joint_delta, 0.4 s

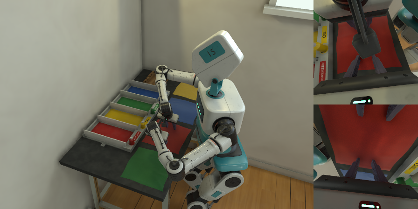R joints 94 25 -104 120 100 -99 32, 283 -158 840, -20 -37 -91, 89 -46 -1, 46. L joints 72 30 -81 106 97 -71 -46, 353 -24 841, -24 -46 -85, -89 46 0, 46. Torso joints 303. Base. Camera 454 1217 2058, -4 -80 -60, -100 4 1

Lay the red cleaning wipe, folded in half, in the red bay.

R494499495498491504499500 L499500499499499500499500 B500500500
